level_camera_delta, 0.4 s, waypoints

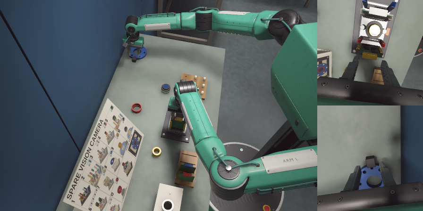R -107 1057 1060, 0 100 -1, -98 0 20, 42. L 128 963 576, 0 100 3, 98 1 -22, 50. Base. Camera 1115, 3 83 55, 100 -3 0

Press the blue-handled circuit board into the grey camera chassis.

R500499499 L522484375498499500502 B500500500
